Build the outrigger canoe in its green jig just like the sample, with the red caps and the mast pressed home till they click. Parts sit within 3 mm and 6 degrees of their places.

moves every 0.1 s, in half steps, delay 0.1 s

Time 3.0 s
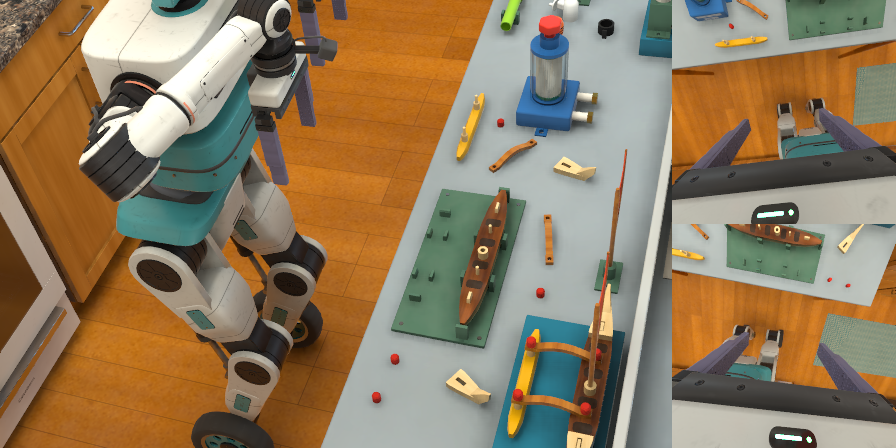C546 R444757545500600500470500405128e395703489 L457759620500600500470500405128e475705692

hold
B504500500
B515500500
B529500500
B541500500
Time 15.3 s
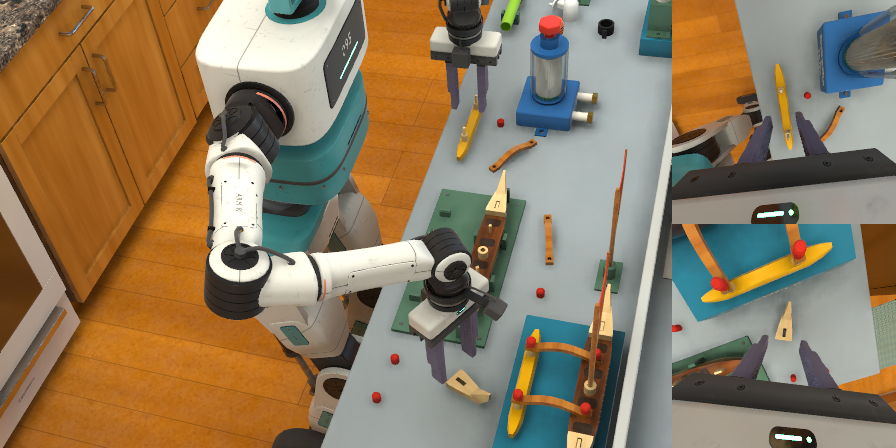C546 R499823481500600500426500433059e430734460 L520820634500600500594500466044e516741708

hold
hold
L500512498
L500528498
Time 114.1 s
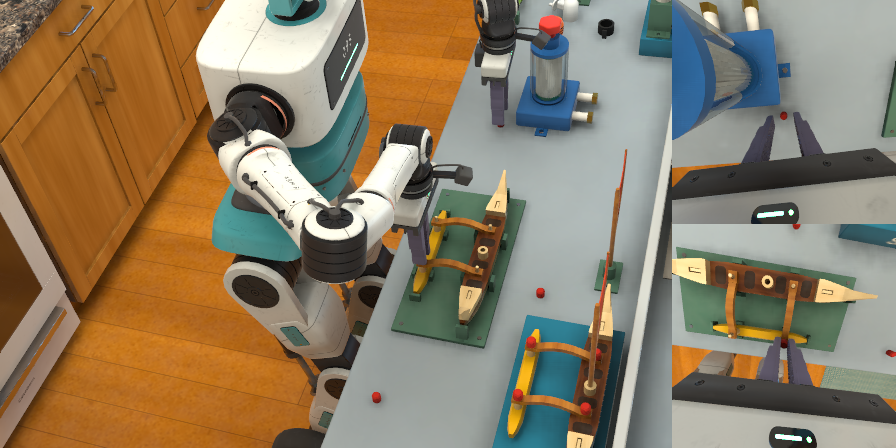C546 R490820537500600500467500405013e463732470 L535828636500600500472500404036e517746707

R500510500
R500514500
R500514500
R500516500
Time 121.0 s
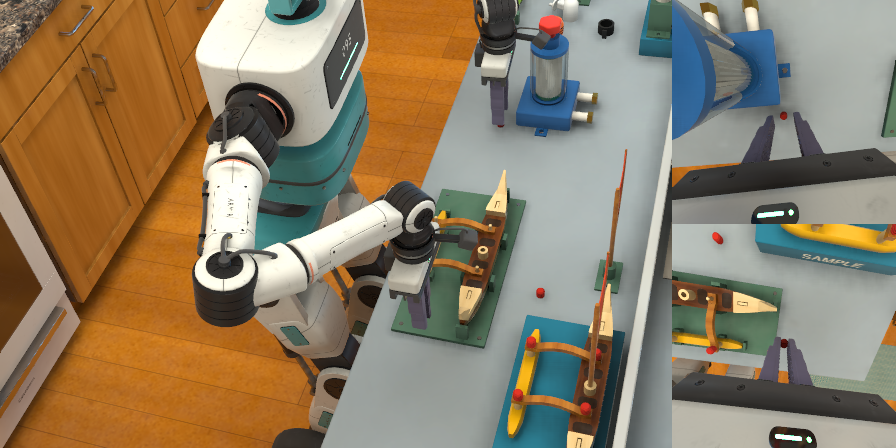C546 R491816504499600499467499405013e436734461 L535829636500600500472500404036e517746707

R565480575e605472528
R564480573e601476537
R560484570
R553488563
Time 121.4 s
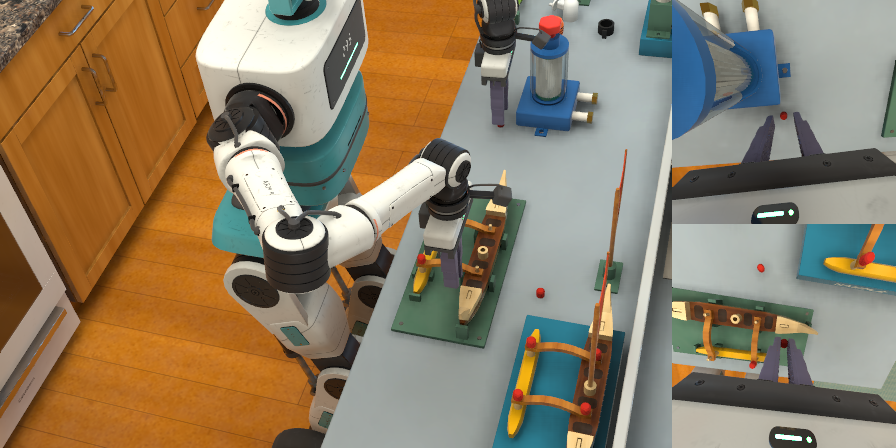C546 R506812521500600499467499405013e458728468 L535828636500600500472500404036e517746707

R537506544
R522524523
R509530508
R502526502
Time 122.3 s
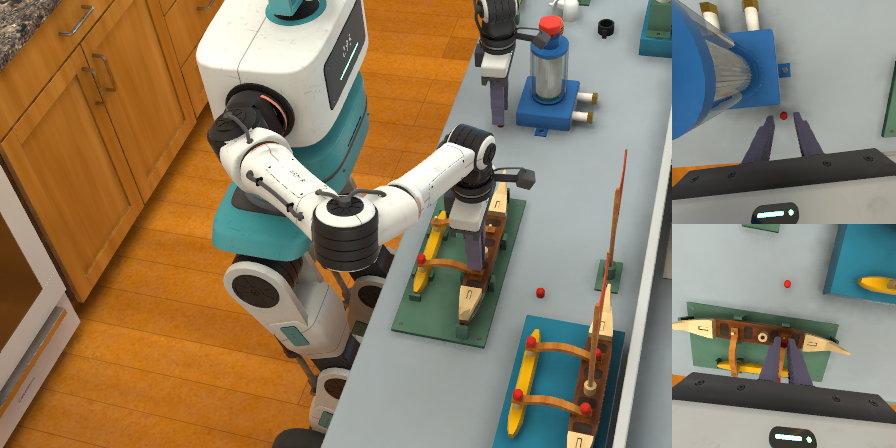C546 R513817529500600500467500405013e467730473 L535828636500600500472500404036e517746707

R502510500
R502514500
R500514500
hold
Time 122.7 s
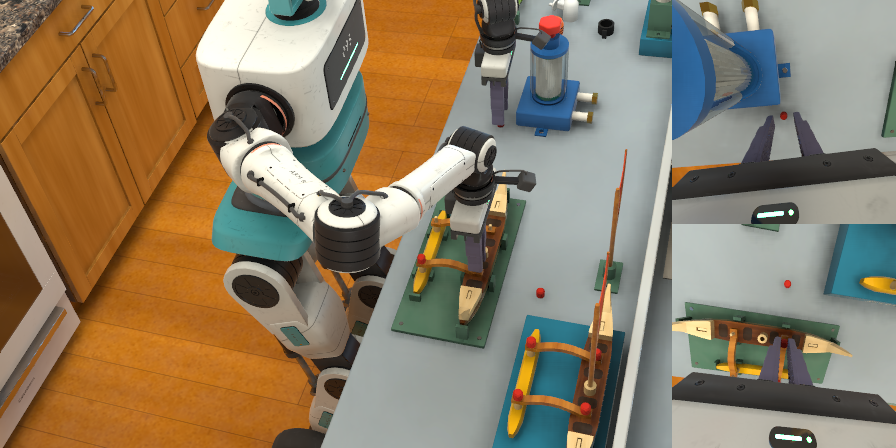C546 R513818529500600500468500405013e468731473 L535828636500600500472500404036e517746707

hold
R500502500
hold
R500500500
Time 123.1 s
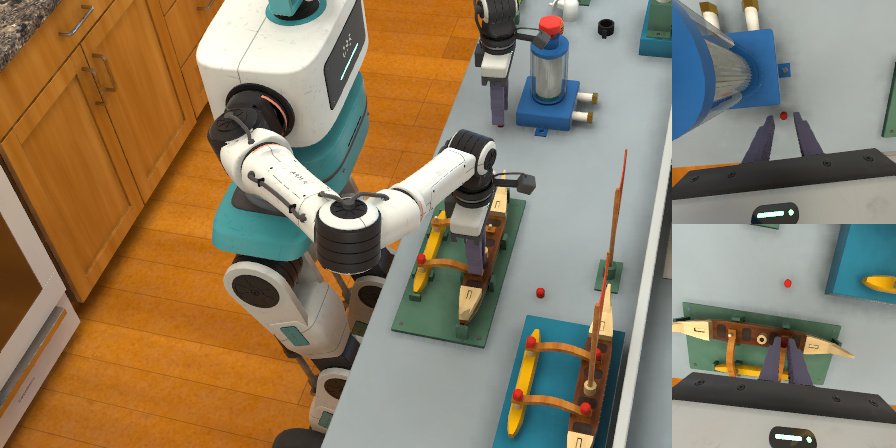C546 R513820529500600500468500405013e468732473 L535828636500600500472500404036e517746707

R500504500
R500510500
R500514500
R500514500
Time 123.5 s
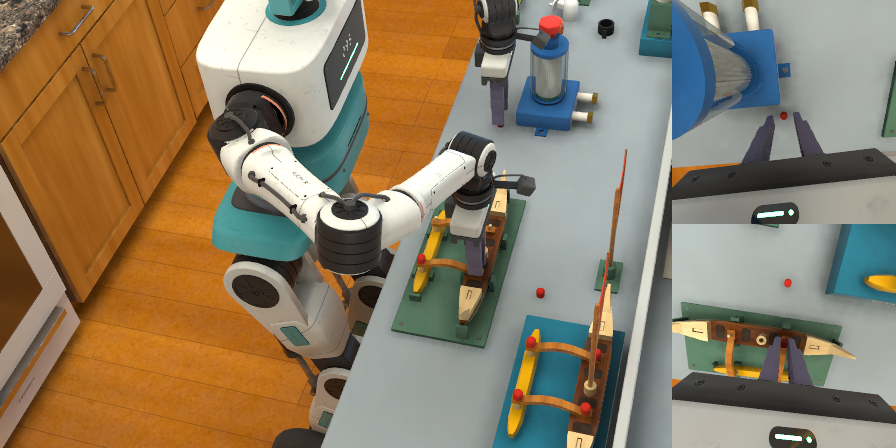C546 R513821529500600500468500405013e468732473 L535828636500600500472500404036e517746707

R500518500
R500520500
R500514500
R500506500
R500500500
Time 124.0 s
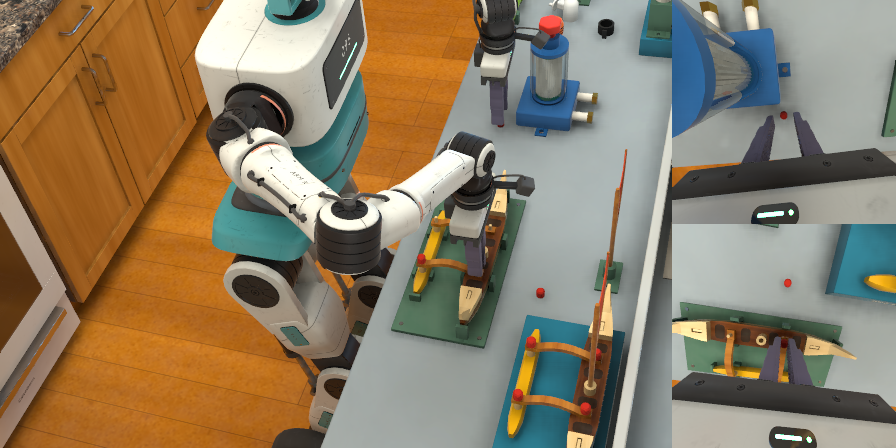C546 R513821529500600500468500405013e468732473 L535828636500600500472500404036e517746707

R500492500
hold
hold
hold
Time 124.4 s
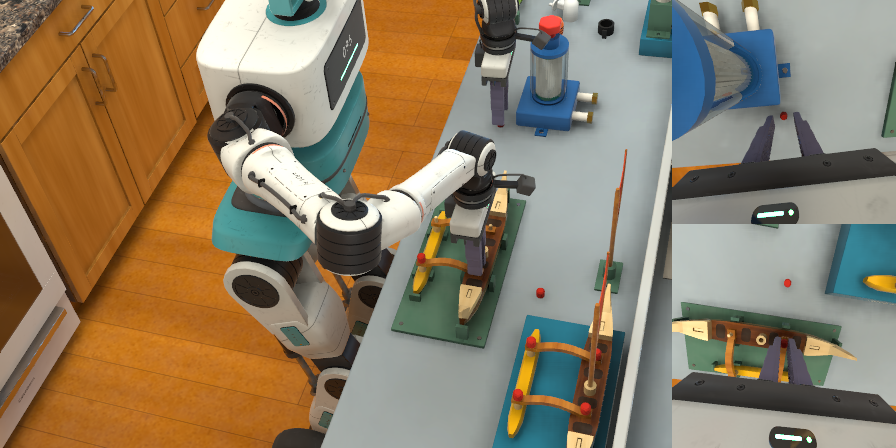C546 R513820529500600500467500405013e468732473 L535828636500600500472500404036e517746707

R500502500
R500504500500502500515e502492502
Re502492502
hold
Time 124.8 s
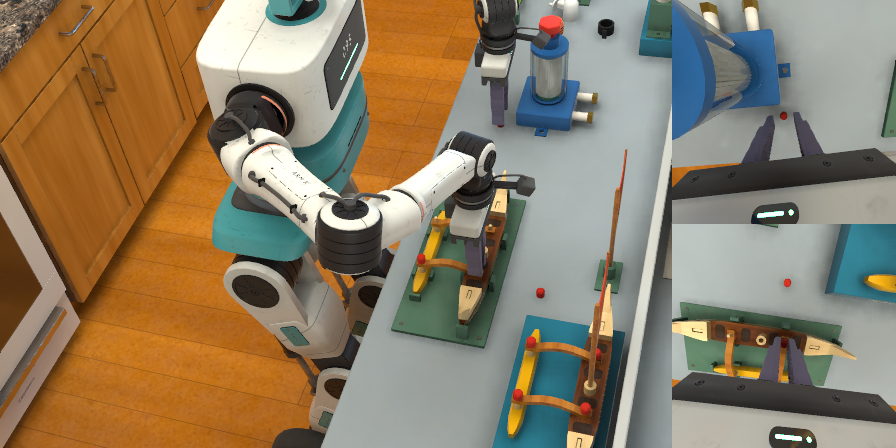C546 R513821529500600500467500406013e468731473 L535828636500600500472500404036e517746707

hold
hold
R500502500
hold
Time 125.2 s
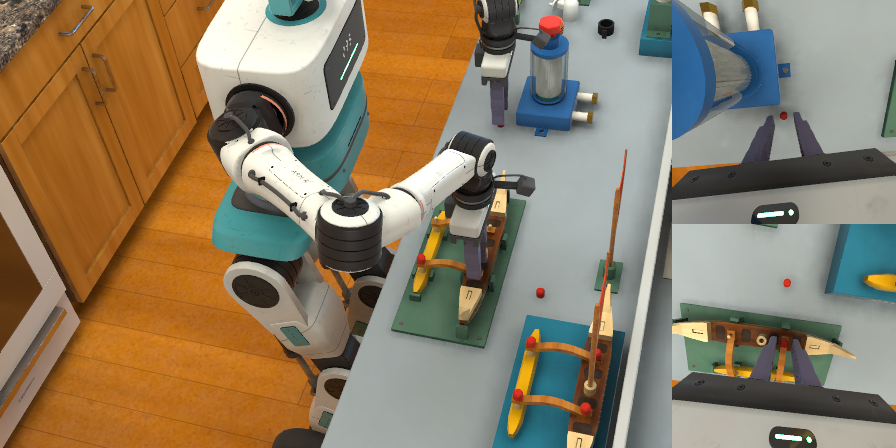C546 R513821529500600500467500406028e468731473 L535828636500600500472500404036e517746707

hold
hold
R500488500
R502476500500500500508
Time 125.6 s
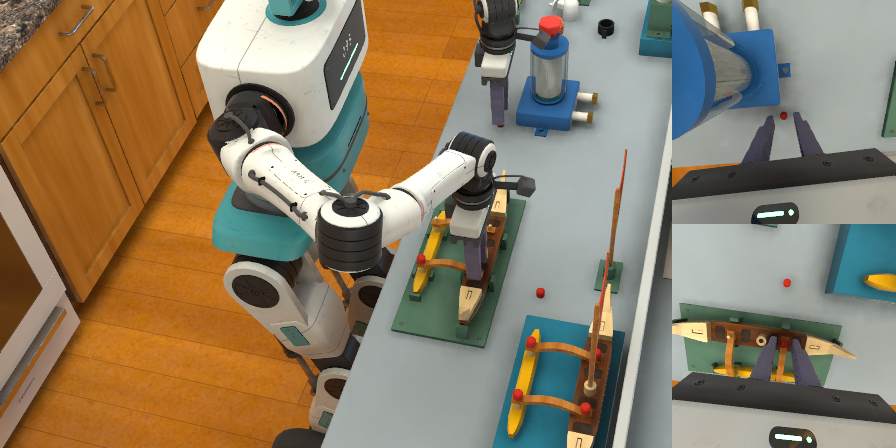C546 R513820529500600500467500406028e468731473 L535828636500600500472500404036e517746707

R517464497500504500500
R536462491500510500500
R562488483500518500500
R581518481500526500500
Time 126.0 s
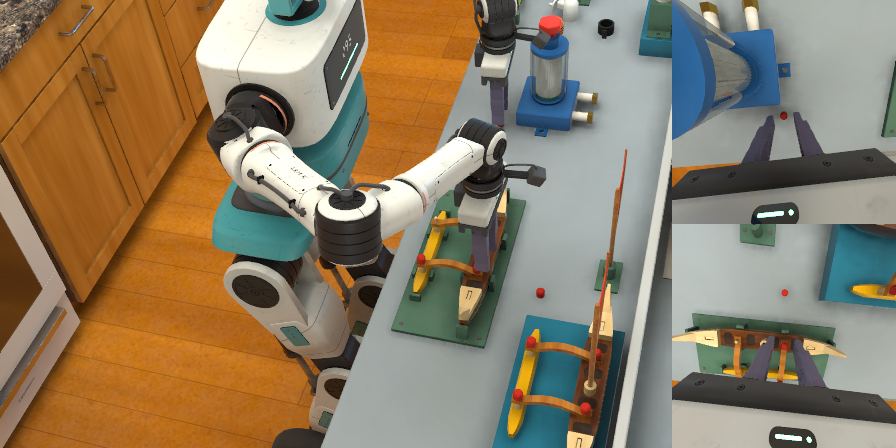C546 R521814527500600500459500409036e470729475 L535828636500600500472500404036e517746707

R585532479500528500500
R579536478500524500500
R558540484500518498500
R534544492498512498500e519518516
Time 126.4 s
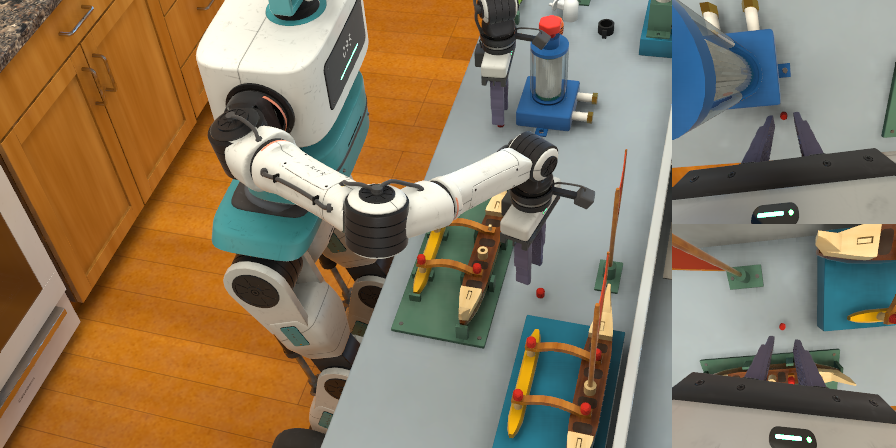C546 R537822523499600500444500417036e479735481 L535828636500600500472500404036e517746707

R515540495e512512510
R504530499
R500516500
hold
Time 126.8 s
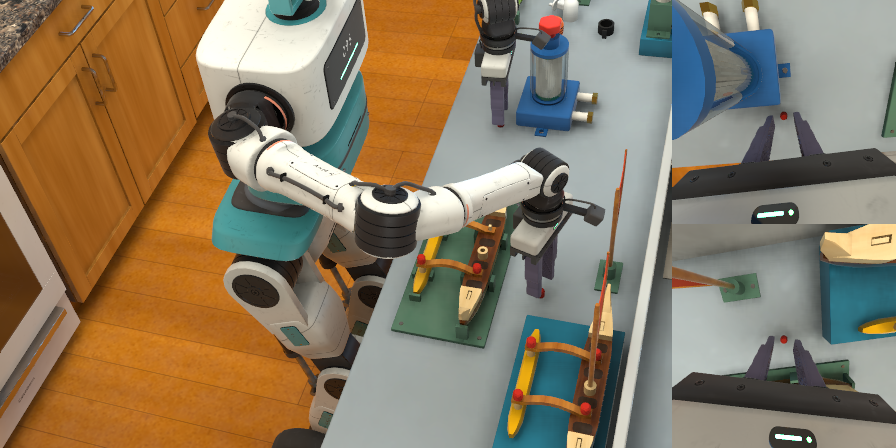C546 R539828523500600500442500419036e481737483 L535828636500600500472500404036e517746707

hold
L500510500
L502520498
L502526498
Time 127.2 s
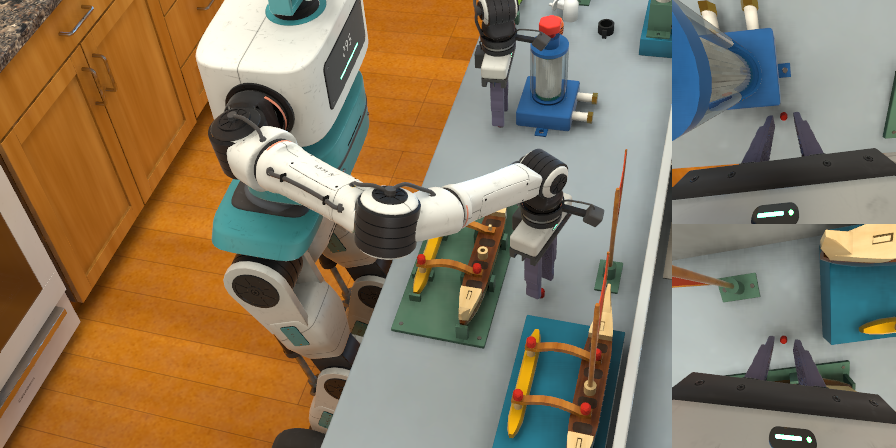C546 R539828523500600499442500419036e480737483 L535831636500600500472500404036e517746707

L500524500
L500514500
hold
hold
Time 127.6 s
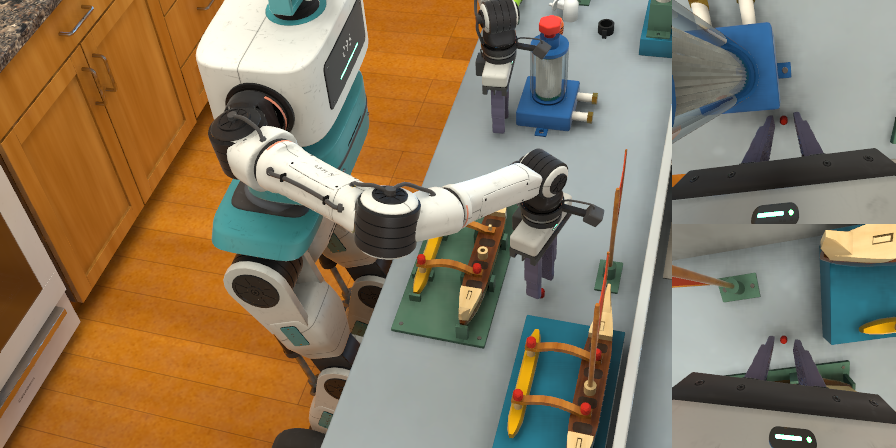C546 R539828522500600500442500419036e480737483 L536834636500600500473500404036e518748706

L500500500500500500464
hold
hold
hold
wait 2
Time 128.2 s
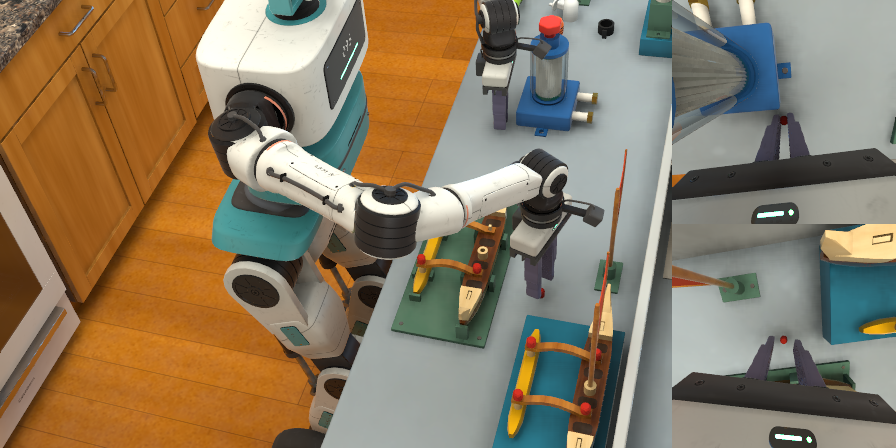C546 R539828522500600500442500419036e480737483 L536834636500600500473500404013e518748706

hold
hold
L500488500
L498472498
L493454484
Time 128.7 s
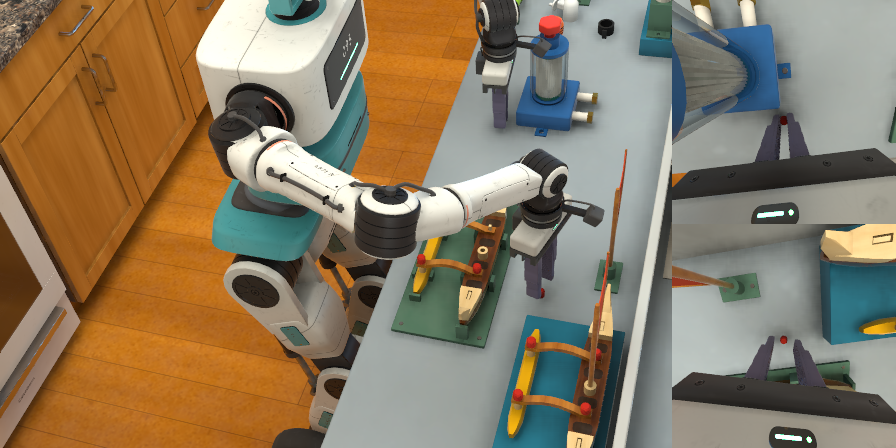C546 R539828523500600500442500419036e480737483 L536831635500600500472500404013e517747707

L484444468
L470454441500502500500
L460472421e553488435
L455482412
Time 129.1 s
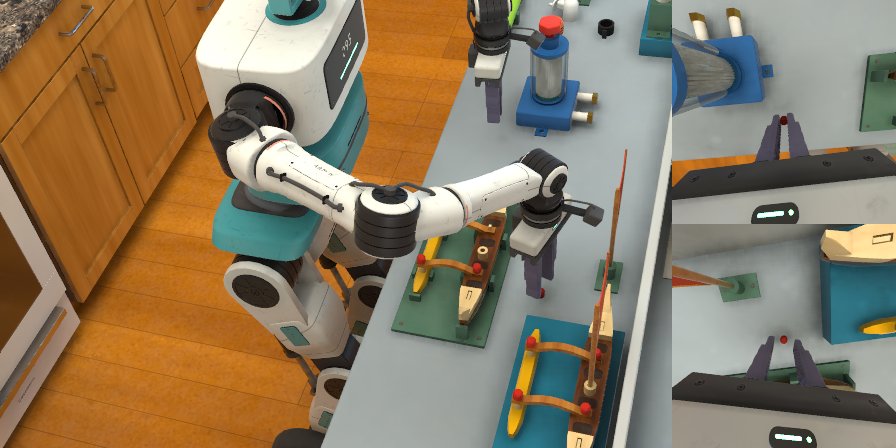C546 R539828523500600499442500419036e480737483 L529821623500600500472500404013e525744698

L454484410500502502500
L454484410
L454484410498502500500
L456482410498502500500
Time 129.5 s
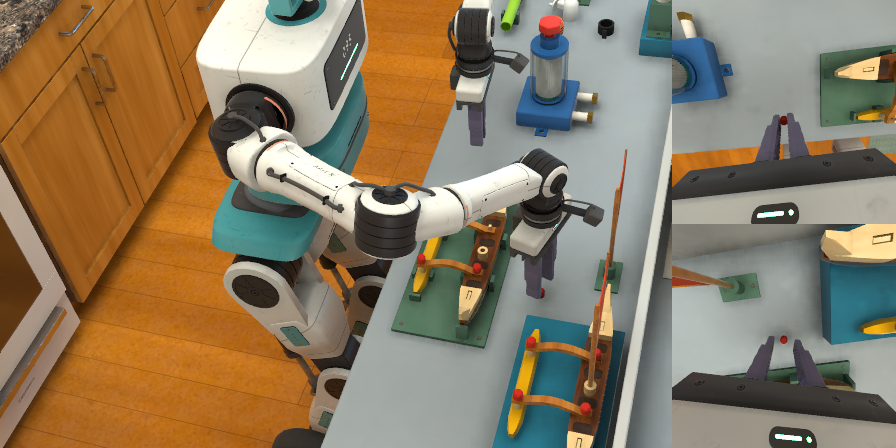C546 R539828523500600499442500419036e480737483 L519818604500600501470501404013e536743676

L456482410
L456482410500502502500e516486395
L456482410500504500500
L454482412
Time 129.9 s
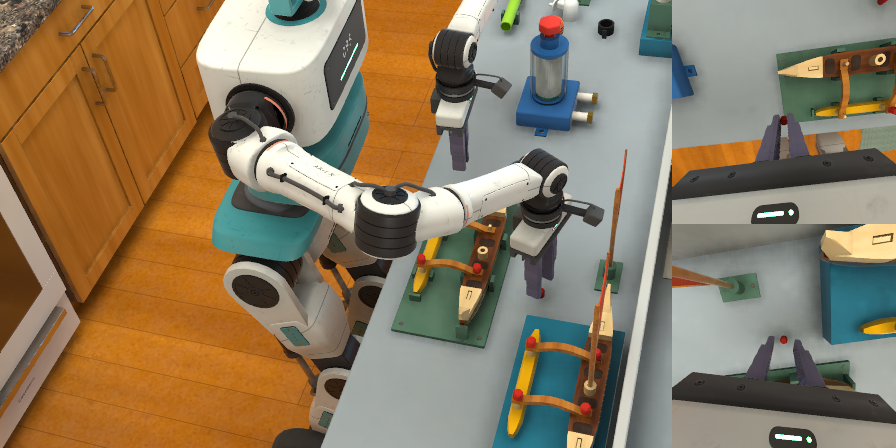C546 R539828523500600499442500419036e480737483 L509814584500600501469501405013e540741651

L455484412498502500500
L459486417
L463490426498502502500
L473508448
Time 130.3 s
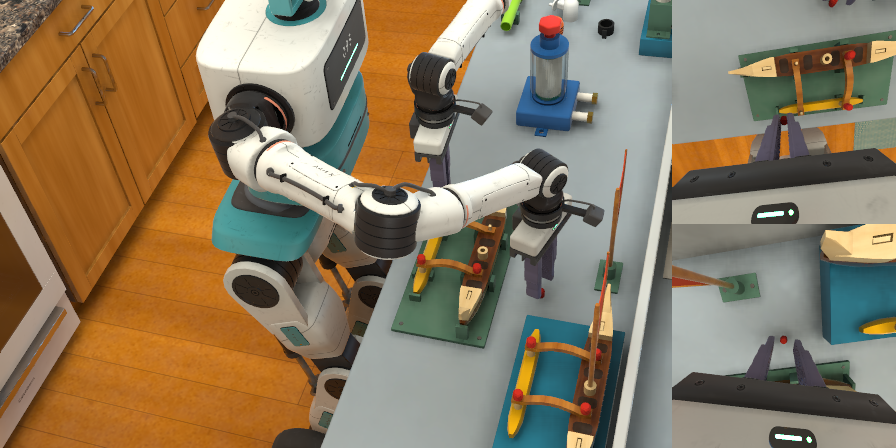C546 R539828522500600499442500419036e480737483 L500810565500600501467501405013e536740630

L485526471
L494530487
L499526496
L500516500
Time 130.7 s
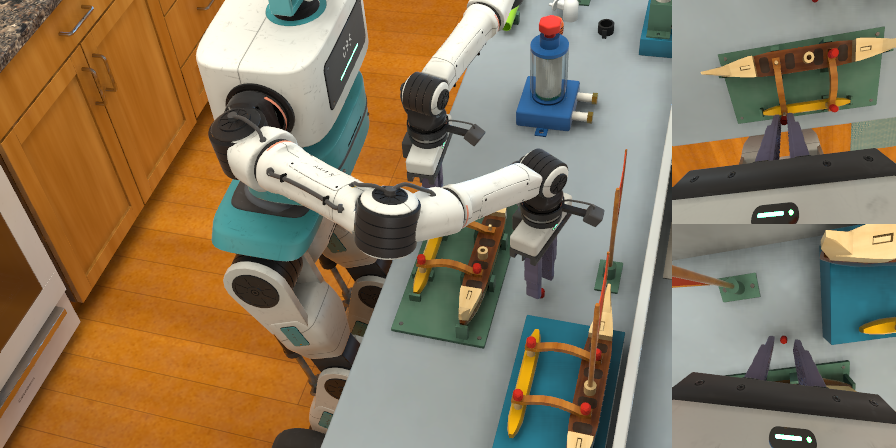C546 R539828523500600499442500419036e480737483 L498816561500600500467500406013e535743626

hold
hold
L500502500
L500506498
L500510498498500498500
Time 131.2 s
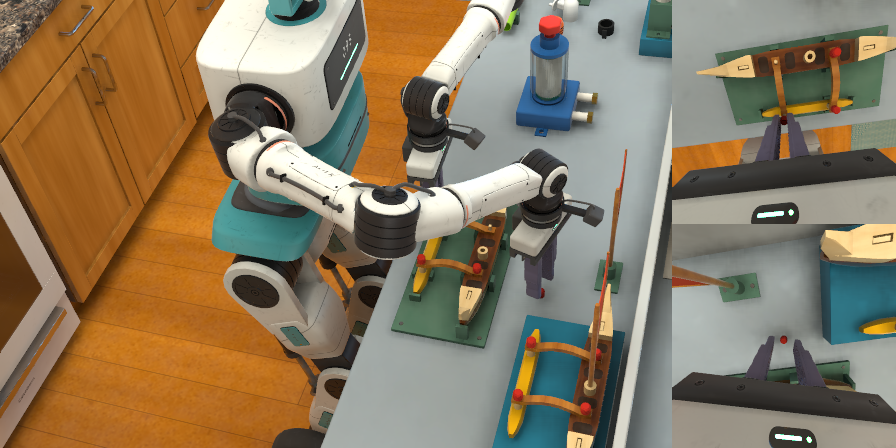C546 R539828523500600500442500419036e480737483 L498817561500600500467500406013e535744626

L500512500
L500512500
L502508500
L500504500
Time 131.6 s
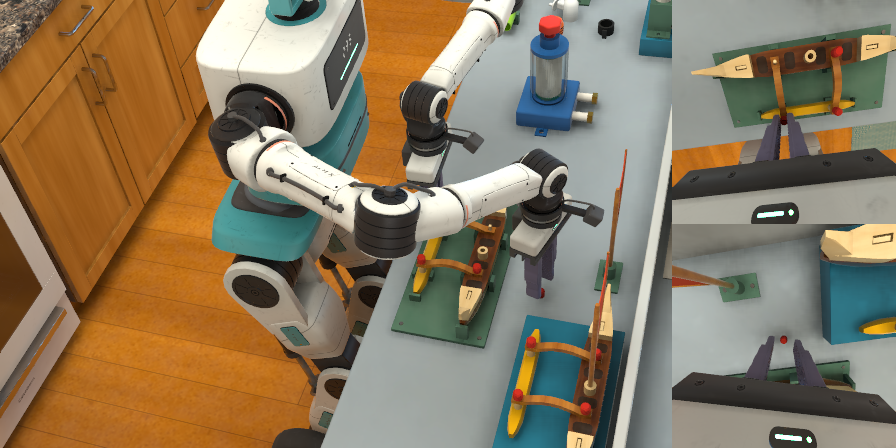C546 R539828523500600500442500419036e480737483 L498820561501600499467500406013e535745626

L500502500
hold
hold
L500504500
L500508500
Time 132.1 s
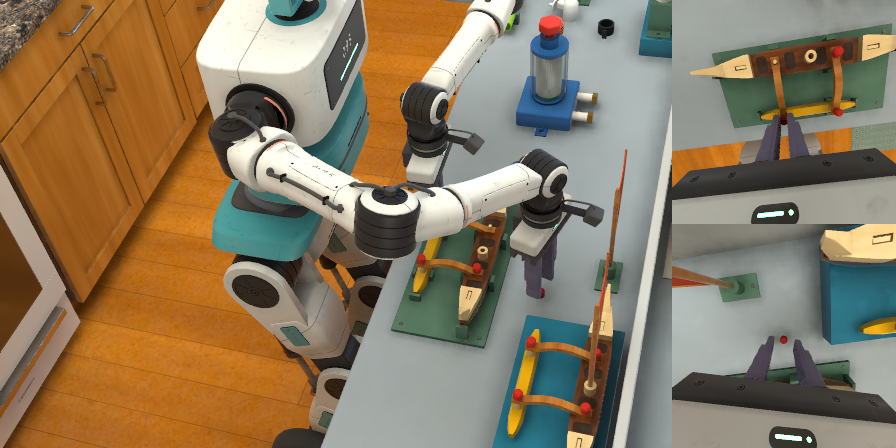C546 R539828522500600500442500419036e480737483 L498820561501600499467500406013e535745626

L500512500
L500516500
L500518500
L502518500
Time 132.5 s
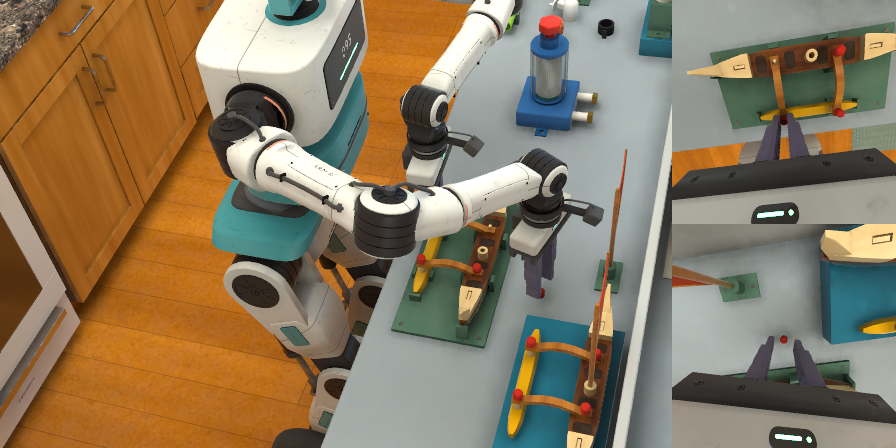C546 R539828523500600499442500419036e480737483 L498821561501600499467500405013e535746626

L500514500
L500506500
L500498500
L500492500
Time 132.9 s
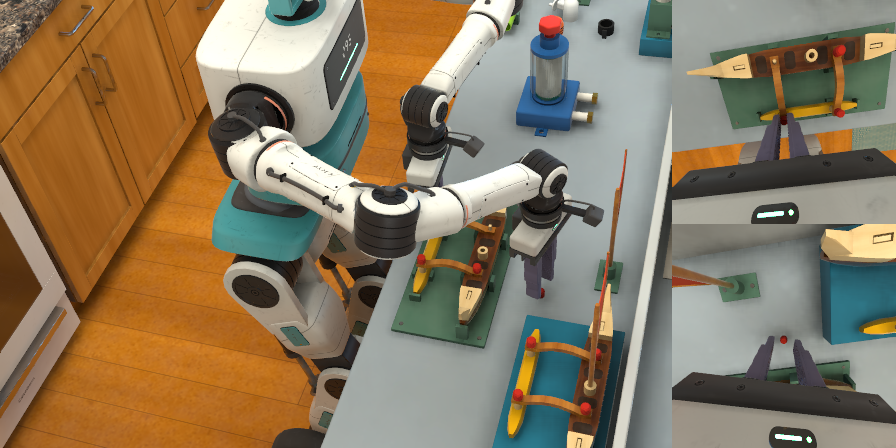C546 R539829522500600500442500419036e480737483 L498821561501600500467500406013e535746626

L500492500
hold
L500498500
hold
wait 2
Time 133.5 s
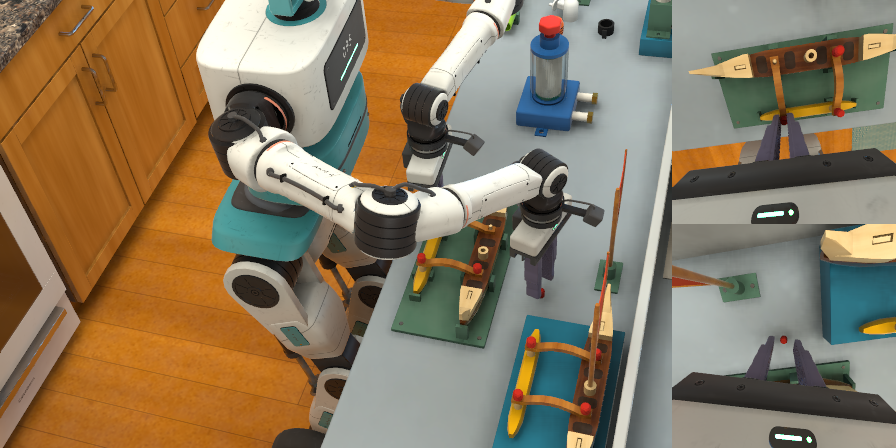C546 R539828523500600500442500419036e480737483 L498820561501600500467500405013e535745626

L500504500
L500508500500500500515
L500506500
hold
hold
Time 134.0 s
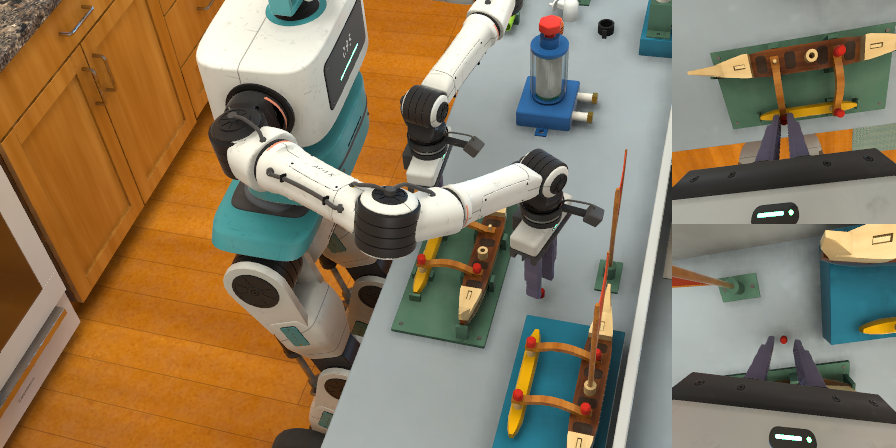C546 R539828522500600500442500419036e480737483 L498821561501600500467500405013e535746626

hold
hold
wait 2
L500486500
L502468502
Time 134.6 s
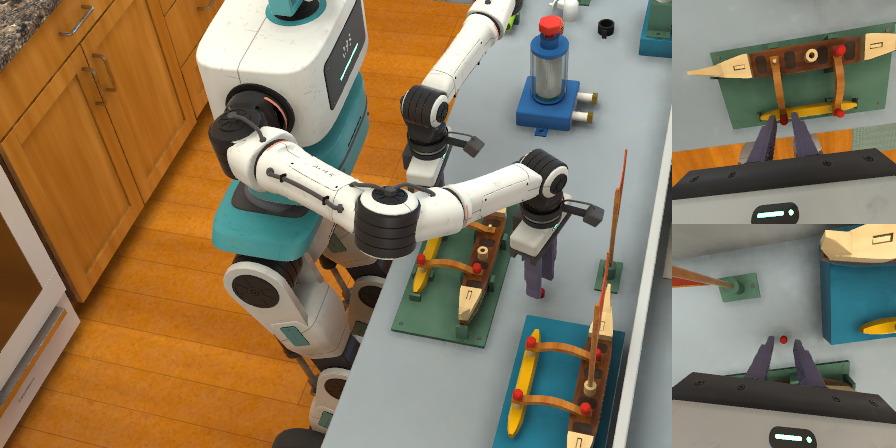C546 R539828523500600500442500419036e480737483 L498821561501600500467500405028e535745626

L504442513
L509428528
L518448558
L528476589
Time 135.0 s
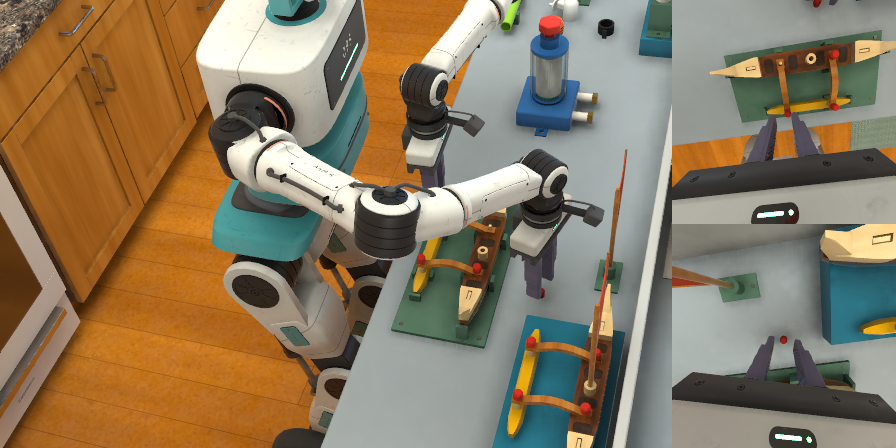C546 R539828522500600500442500419036e480737483 L499808565501600499467499406028e537738633

L533494604
L535502606
L533504606
L533504606
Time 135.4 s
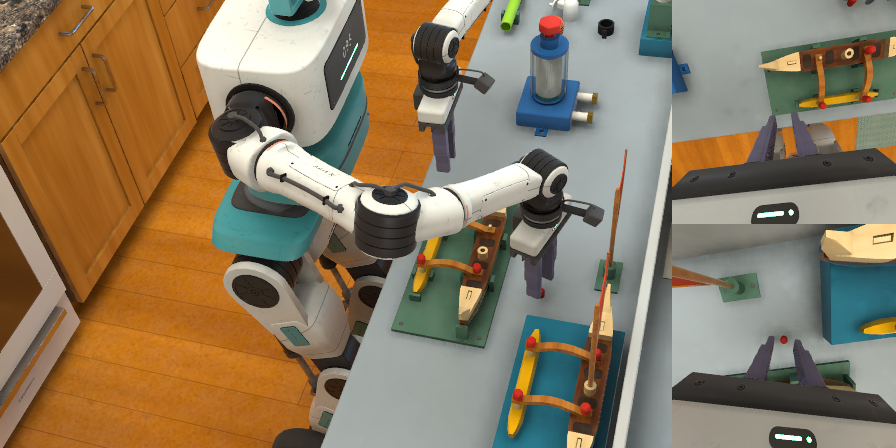C546 R539828523500600500442500419036e480737483 L507807588501600499467499405028e539739660

L533504606
L533504606e461500623
L535504606e446498622
L535502606
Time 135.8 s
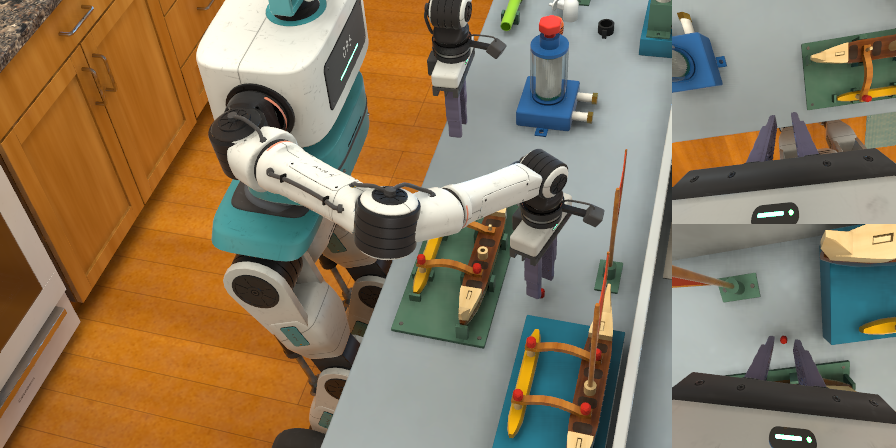C546 R539829523500600500442500419036e480738483 L514808612501600499467499406028e530739689

L533502606
L533502604502500500500
L532502598
L530502589
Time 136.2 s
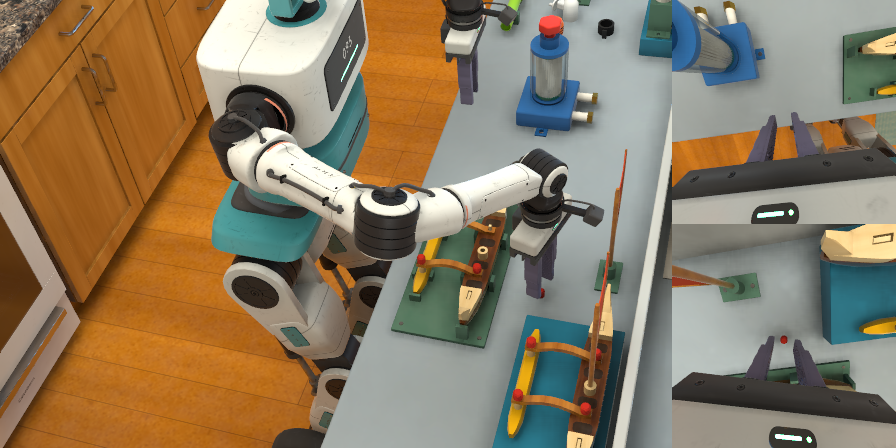C546 R539828523500600500442500419036e480737482 L522808635500600499467499406028e511742712

L522502567
L513502541
L506500520
L503500505502500500500
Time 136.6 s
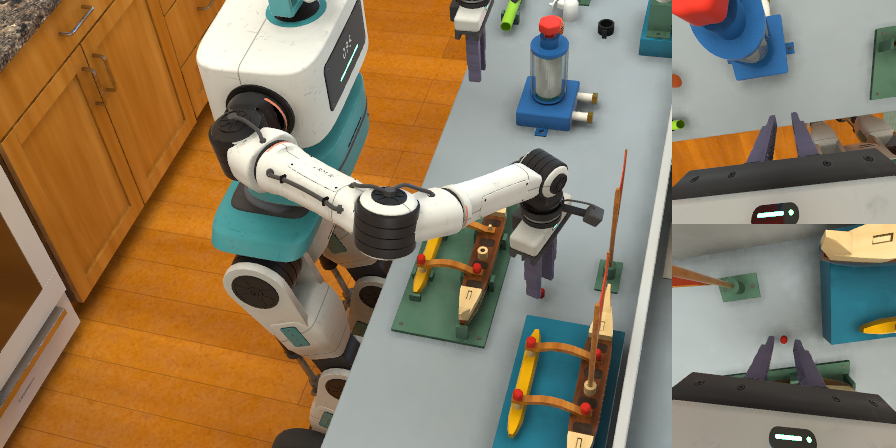C546 R539828523500600500442500419036e480737482 L526808647500600499467499406028e501743719

hold
hold
R500510500
R500520500
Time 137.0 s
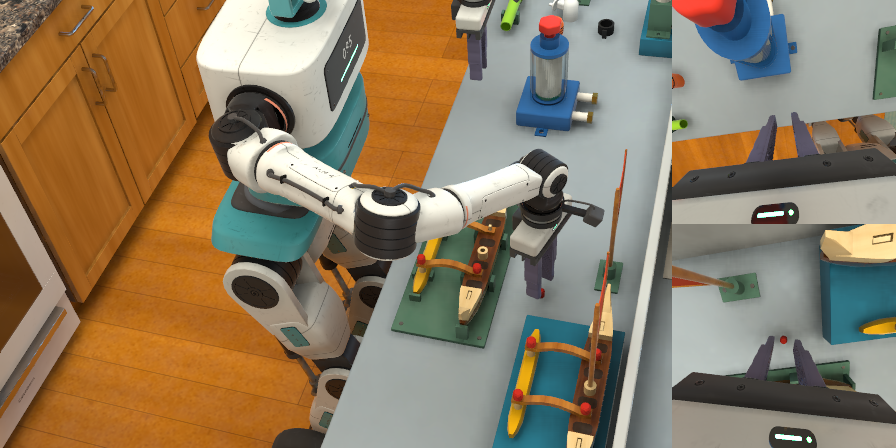C546 R539829523500600500442500419036e480738483 L526808648500600500467500406028e502743719

R500524500502500500500
R502522500
R500514500
hold
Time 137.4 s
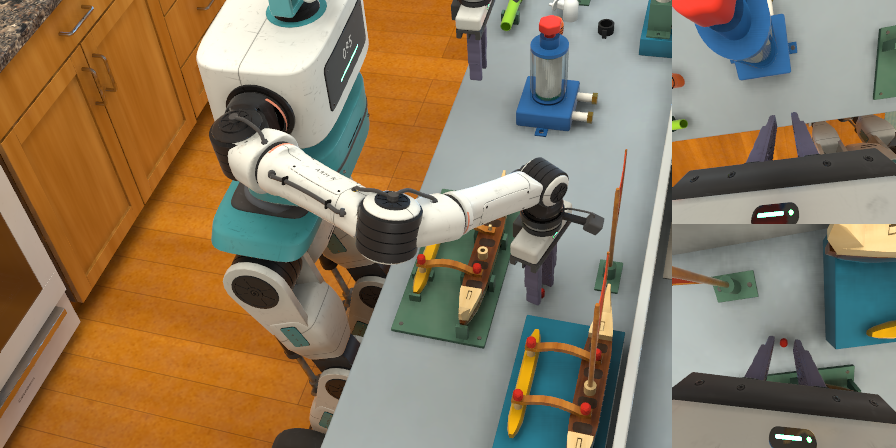C546 R539833522500600500442500419036e481740483 L526808648500600500467500406028e502743719

R500500500
R500498500500500500464
hold
R500500500
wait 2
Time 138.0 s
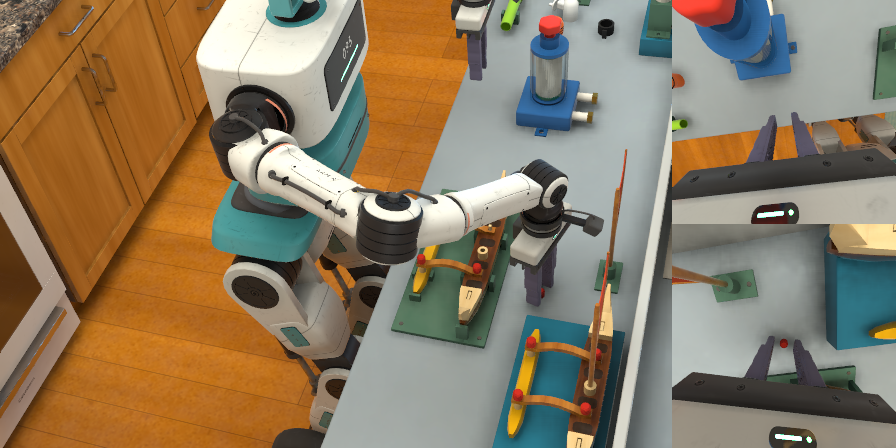C546 R539834523500600500442500419036e481740483 L526808647500600500467500406028e502743719

hold
hold
hold
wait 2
R494492509500502500500
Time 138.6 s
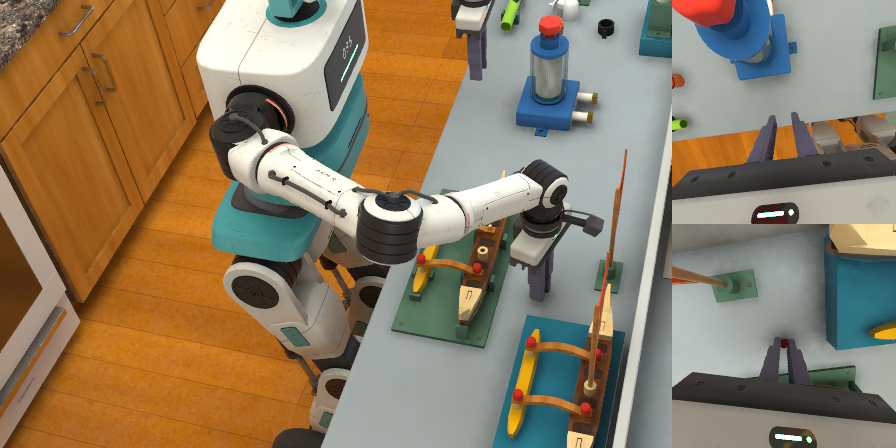C546 R539834522500600500442500419013e481740483 L526808647500600500467500406028e502743719

R487482524500504500500
R476464542500510500500
R464450560500514500500e503462507
R456444571500516500500
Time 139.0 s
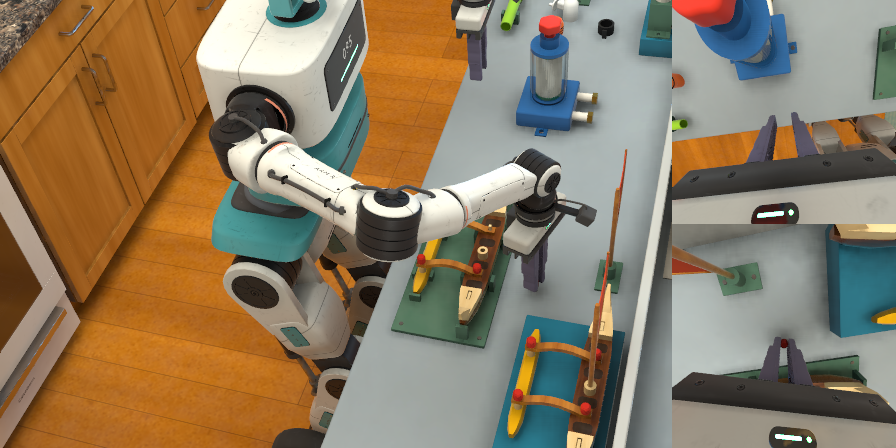C546 R535828529500600500437500422013e481735483 L526808647500600500467500406028e502742719

R453442575500516502500
R454442573500516502500
R458446569502516500500
R465472555502514502500
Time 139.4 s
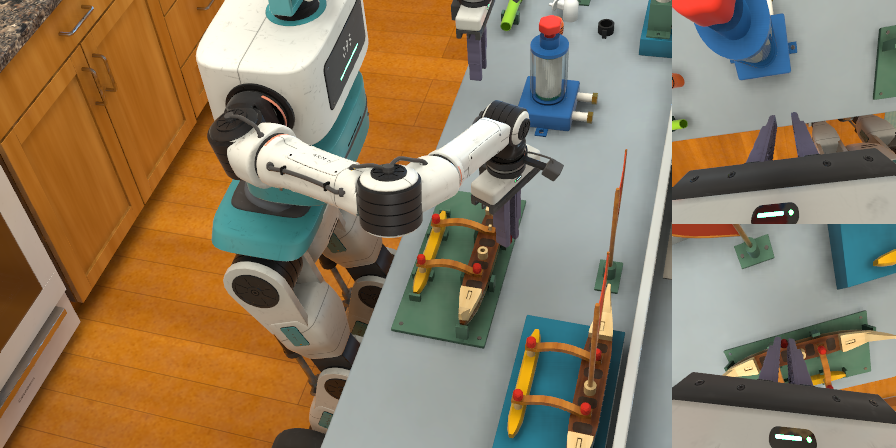C546 R525815546501600499428500430013e483727487 L526808648500600500467500406028e502742719

R476500538502508502500
R488518520500504500500
R497524506
R500518500502500500500
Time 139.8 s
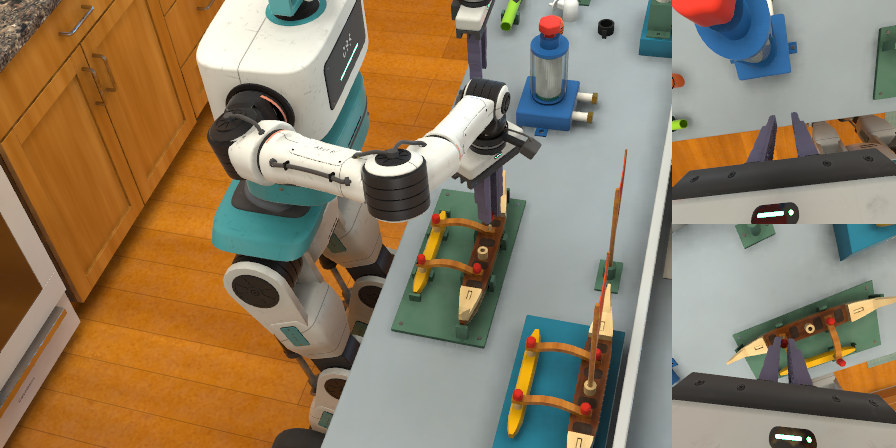C546 R521815553500600500424500435013e485728490 L526808647500600500467500406028e502742719

hold
R502500498500500500500
hold
R500500500
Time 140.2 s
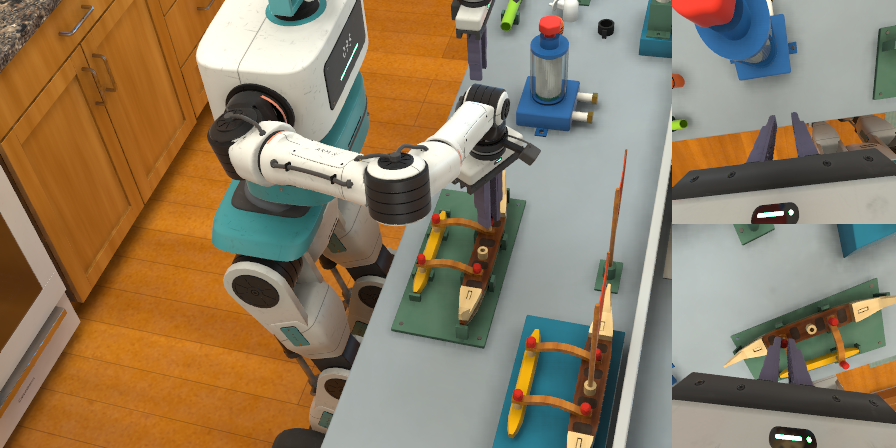C546 R521817553500600500424500435013e485728490 L526808647500600500467500406028e502742719

R500506500
R500512500498500500500
R502514500
R502512500
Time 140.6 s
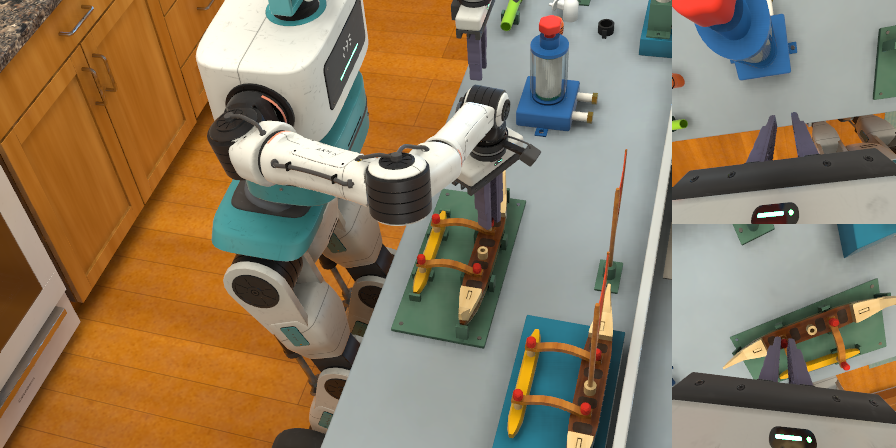C546 R521818553500600499424500435013e486729490 L526808647500600500467500406028e502742719

hold
R500502500
hold
hold
R500506500
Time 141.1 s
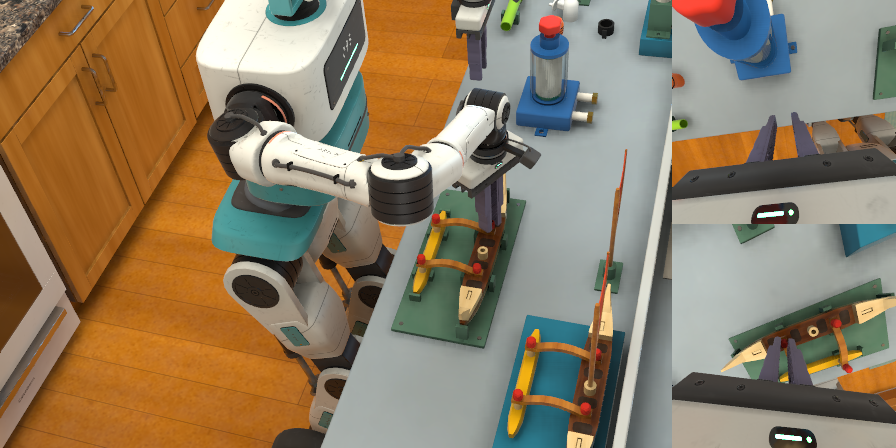C546 R521820553500600499424500435013e486730491 L526808648500600500467500406028e502742719

R500510500
R500514500
R500514500
R500518500
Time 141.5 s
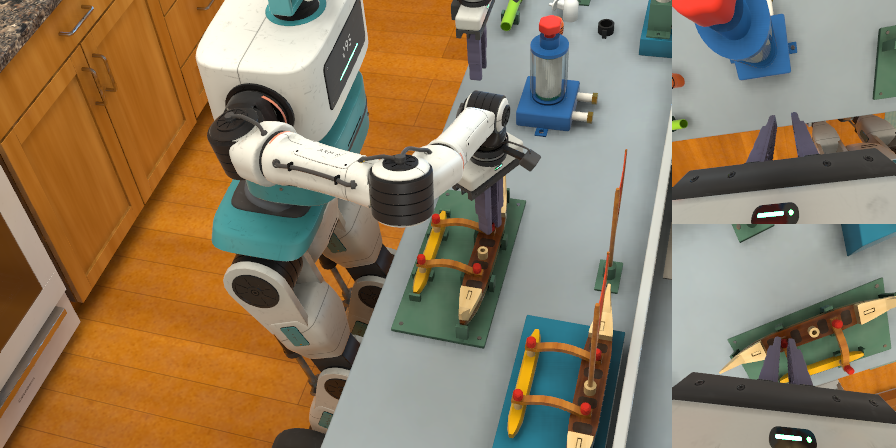C546 R521821553500600499424500435013e487731491 L526808648500600500467500406028e502742719

R500520498
R500514498
R500506498
R500498500e498490500 L502500500
